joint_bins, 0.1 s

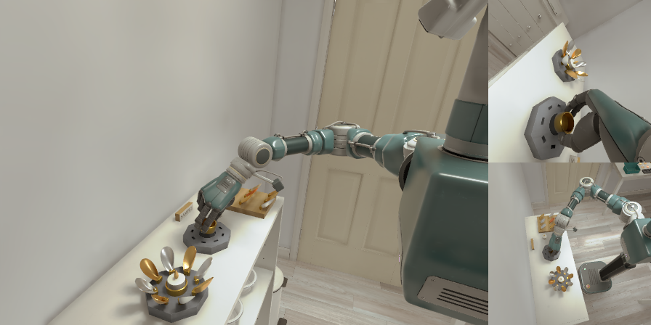R joints 74 56 -81 114 81 -45 -37, 530 -80 57, 42 -1 -91, 8 100 3, 37, tips 15 20 124, 24 72 126, 6 72 126, -10 43 56, -22 42 51. Torso joints 847. Camera 192 500 490, 37 -86 -36, -91 -41 6

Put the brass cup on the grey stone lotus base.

127 127 128 126 128 129 127 61 128 128 128 128 128 128 128 128 128 128 128 128 128 128 128 128
